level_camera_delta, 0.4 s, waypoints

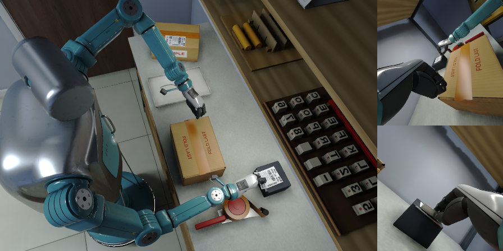R 338 1060 338, 71 66 24, 63 -75 22, 0, tips 15 40 123, 21 50 125, 4 52 124. L 79 997 617, 17 97 -16, -74 23 63, 0, tips 15 -44 123, 22 -53 126, 4 -50 125. Base. Camera 1161, 4 87 49, 100 -4 0

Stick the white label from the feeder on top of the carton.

R470430490500500501500t501509497i499493498m500498499 L500499499500500500500t500500500i500502499m500501499 B500500500
